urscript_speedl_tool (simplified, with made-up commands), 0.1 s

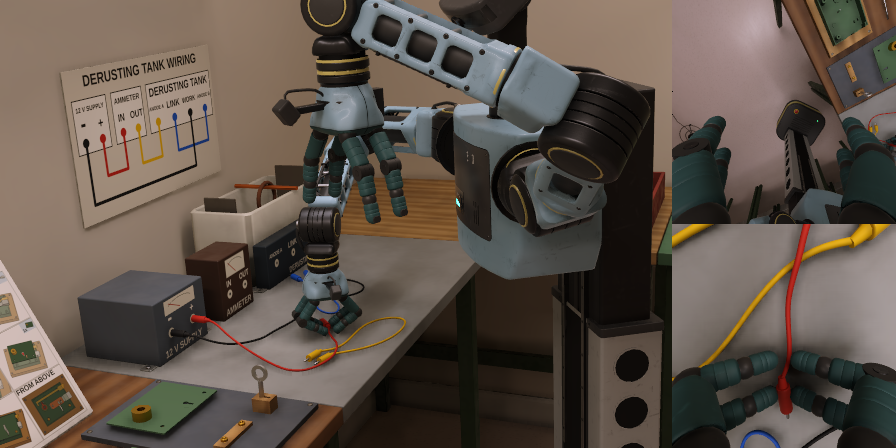R -62 671 1602, 0 100 0, -96 0 -28, 9, tips 19 -12 109, 19 13 109, -19 13 109, -19 -13 109. L 1 256 1010, 0 100 0, -55 0 83, 112, tips 19 66 131, 19 -66 131, -19 -66 131, -19 66 131. Base. Camera 664, -2 27 96, 100 7 0

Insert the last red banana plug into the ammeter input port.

right: speedl(in_tool([0.000, 0.000, 0.000, 0.00, 0.00, 0.00]), a=5)
right: rq_move(254)
right: set_thumb([0.000, 0.015, 0.000])
right: set_index([0.000, -0.013, 0.001])
right: set_middle([0.000, 0.019, 0.001])
right: set_ring([0.000, -0.020, 0.001])
left: speedl(in_tool([0.000, 0.000, 0.000, 0.00, 0.00, 0.00]), a=5)
left: rq_move(0)
left: set_thumb([0.000, 0.000, 0.000])
left: set_index([0.000, 0.000, 0.000])
left: set_middle([0.000, 0.000, 0.000])
left: set_ring([0.000, 0.000, 0.000])
set_base([0.000, 0.000, 0.00])
